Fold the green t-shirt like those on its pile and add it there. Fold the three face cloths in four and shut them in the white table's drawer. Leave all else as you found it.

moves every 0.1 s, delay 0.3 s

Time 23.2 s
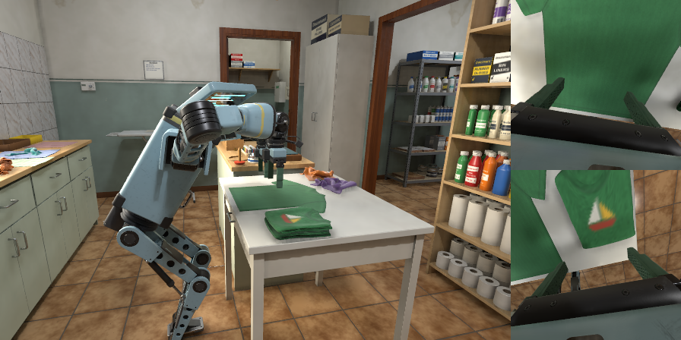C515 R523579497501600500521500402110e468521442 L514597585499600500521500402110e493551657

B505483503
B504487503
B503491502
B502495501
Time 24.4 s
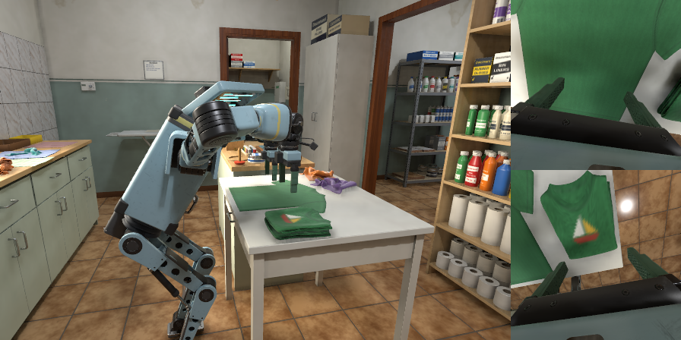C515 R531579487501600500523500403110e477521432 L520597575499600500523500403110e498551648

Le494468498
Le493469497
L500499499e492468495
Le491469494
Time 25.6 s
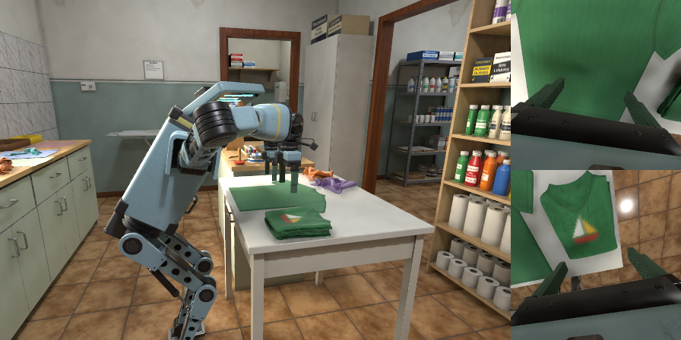C515 R531579487501600500523500403110e477521432 L520597575499600500523500403110e491525644

L511501528500500500460
L514501535500500500460
L515501538500500500460
L515502539500500499464e490504525
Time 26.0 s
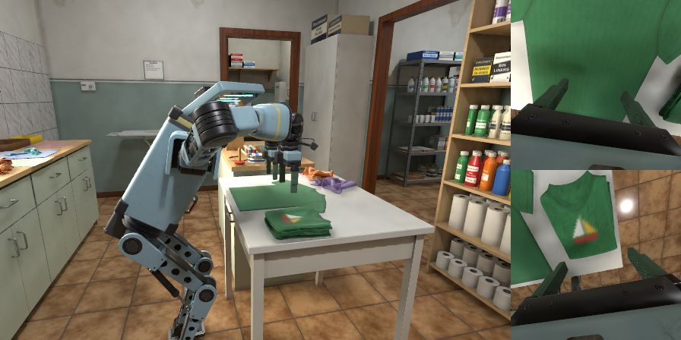C515 R531579487501600500523500403110e477521432 L523597582499600500523500403082e490526650

L515502539e490503522
L515501537e491504519
L512501530
L509501521
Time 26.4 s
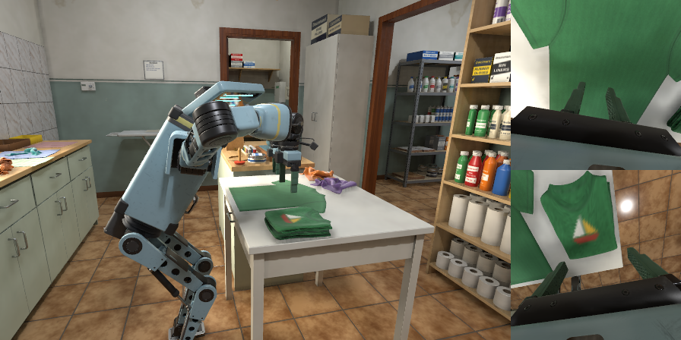C515 R531579487501600500523500403110e477521432 L530598599500600500523500403032e486529661

L505501511
hold
hold
hold
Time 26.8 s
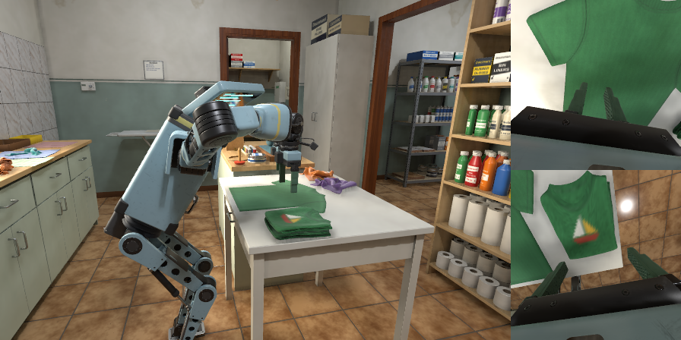C515 R531579487501600500523500403110e477521432 L534598609500600500523500403032e483530666

L501501507
L503504516
L505507526
L507509532
L508510534
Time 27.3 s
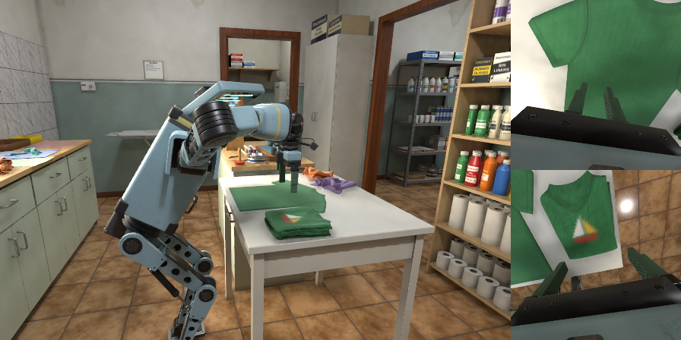C515 R531579487501600500523500403110e477521432 L534599611500600500523500403032e482531668

L508510534e491507514
L508510535e491506513
L507510534e492507512
L507510535
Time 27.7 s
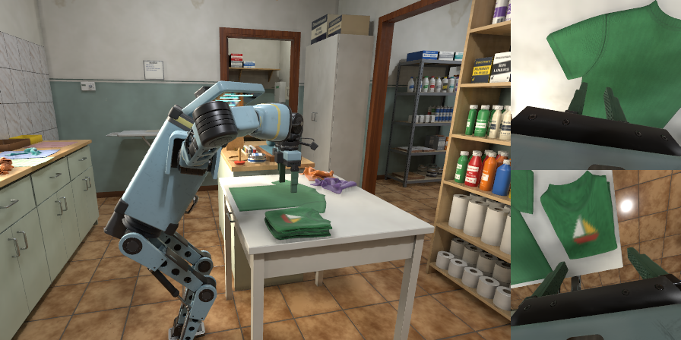C515 R531579487501600500523500403110e477521432 L538603627500600500523500403032e479535675

L507509533
L506507527
L505506519
L502503510
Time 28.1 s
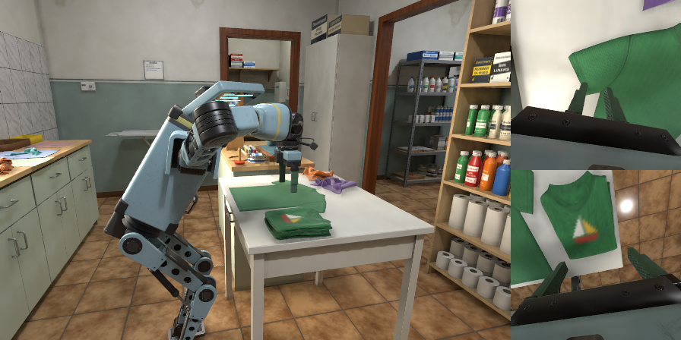C515 R531579487501600500523500403110e477521432 L541607640500600500523500403032e475539680

hold
hold
hold
hold
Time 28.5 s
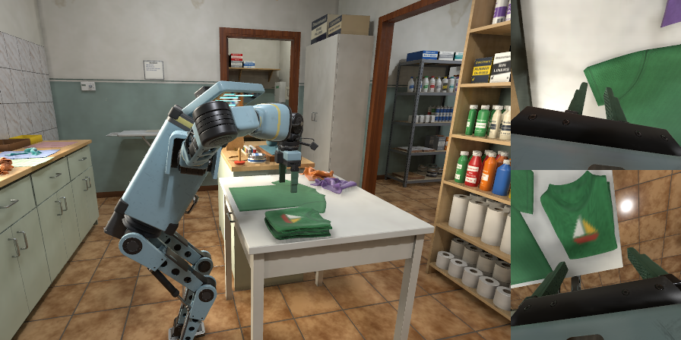C515 R531579487501600500523500403110e477521432 L542609647500600500523500403032e474541682

hold
R500500499501501500500
R500501497502503500500
R500502495502504500500
R499502494503505500500
R499503495504506500500e493511492
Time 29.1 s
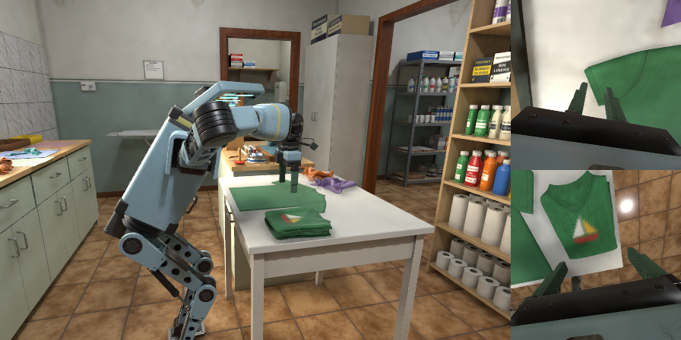C515 R531579487501600501521501402110e476523431 L542609647500600500523500403032e474540682

R499504494505507500500e492512492
R499505494506508501500e492516490
R499506495507508501500e493520489
R499507497508508501500e493523489
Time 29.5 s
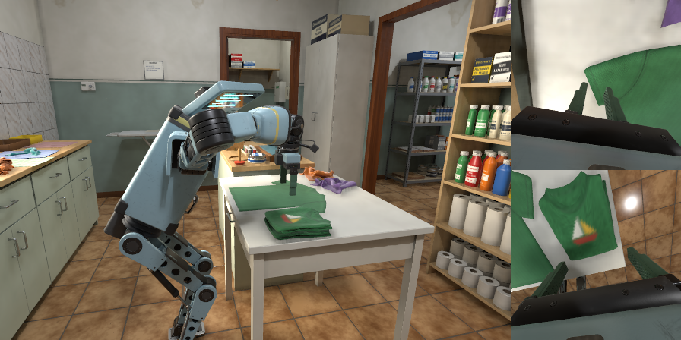C515 R531581484501600506513506401110e473528428 L542609647500600500523500403032e474541682

R499509499509508502500e495526490
R500510501509509502500e497529491
R500511505510508503500e498531492
R500512509510507503500e502533495
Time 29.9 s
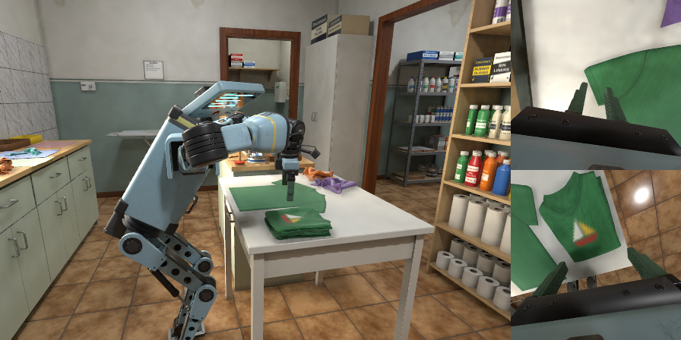C515 R530584482501598520499520402110e470538423 L542609647500600500523500403032e474540682

R501512514510506504500e506535497
R501512519511505504500e510535500
R502512524511504505500e513537503 Le500498499
R502509529511502505500e519537508 L500500500
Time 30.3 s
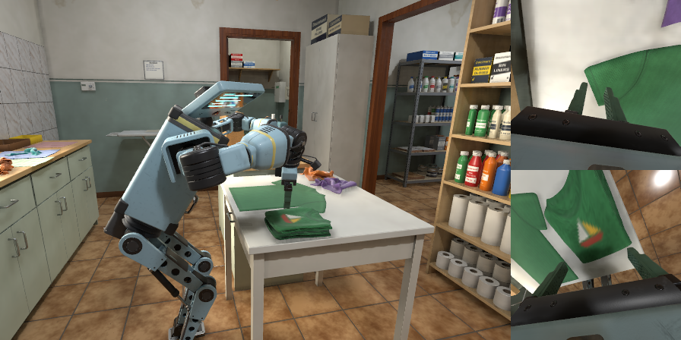C515 R530589485500595533488532406110e471553420 L542609647500600500523500403032e474540682

R502506535510500505500e521532510
R500507539509499506500e526530515
R500502543508497505500e530527519
R498499546506495505500e533523522
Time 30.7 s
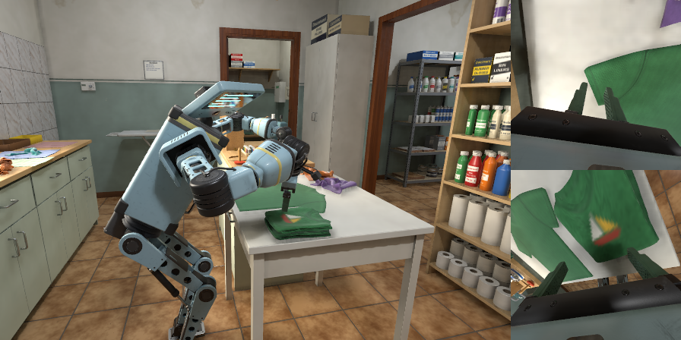C515 R531593497495587548480546414110e479568423 L542609647500600500523500403032e474540682

R496497547505494504500e534518526
R494495549503493503500e535511528
R491493549501492503500e536504530
R488491548499492502500e536500533
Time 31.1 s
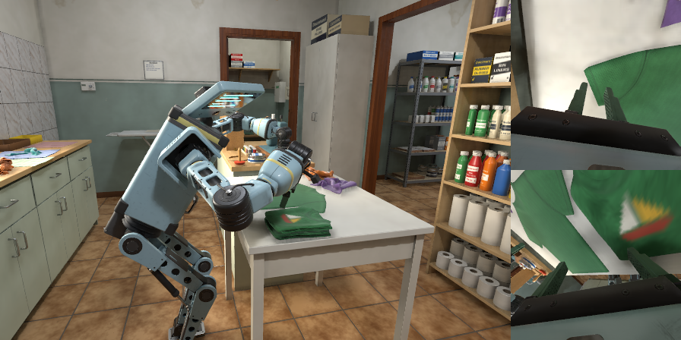C515 R531594516485581556481554418110e493579433 L542609647500600500523500403032e474540682

R486491546498491500500e535495536
R483491544496491499500e533490537
R481492541494491499500e531484539
R481493537493492497500e527479538
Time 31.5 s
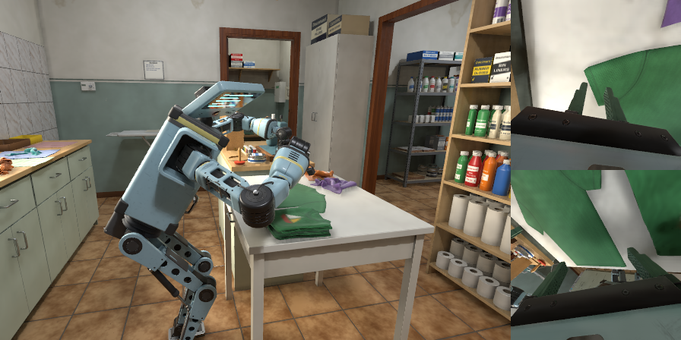C515 R526591538475580554489553416110e510579448 L542609647500600500523500403032e474540682

R481494533492492496500e524476538
R480495529492493495500e520474537
R481497525491494494500e516473535
R483499521490495493500e512469532
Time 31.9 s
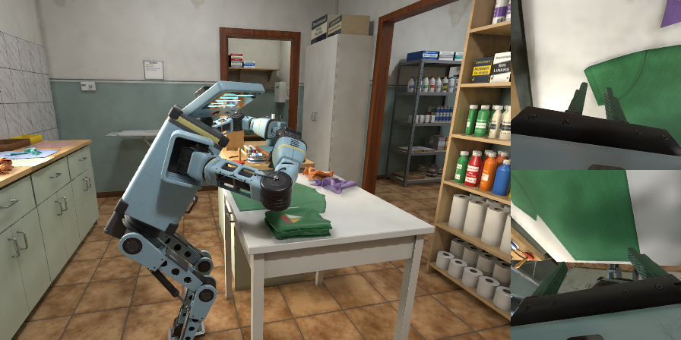C515 R518588556471586542502545411110e522570466 L542609647500600500523500403032e474540682

R485501517490496492500e509471531
R487502514491496492500e506473529
R489502511491497492500e503472528
R492502509491498492500e501472525
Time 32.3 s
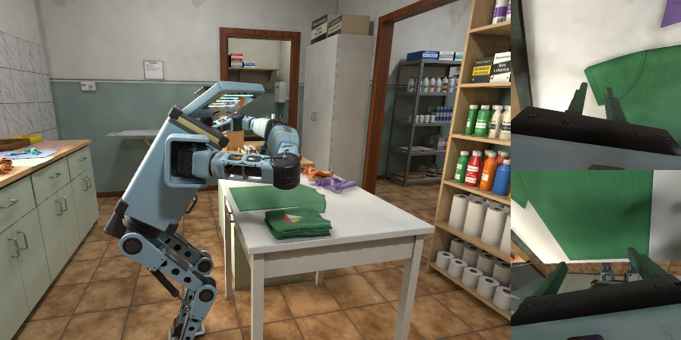C515 R510587567477594526514530406110e528557481 L542609647500600500523500403032e474540682

R493503507492498493500e499475522
R494503505493499493500e498478519
R496503503494500493500e498484516
R498502502495499494500e497484513
